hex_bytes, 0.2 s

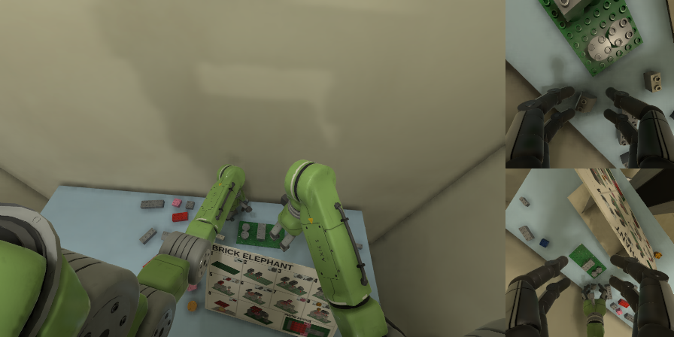R 107 616 225, 0 100 0, -76 0 -65, 60, tips 18 -38 146, 18 37 147, -18 37 147, -18 -38 147. L -76 885 410, -1 100 -2, -68 -3 -73, 43, tips 18 30 146, 18 -30 147, -18 -30 146, -18 30 147. Base. Camera 928, 0 81 58, 100 0 0

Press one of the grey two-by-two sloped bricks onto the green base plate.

8008008008008008008688008008008008008008008008008008008007FF8107E17F5806622A7E800800800800800800800800800800800800800800800
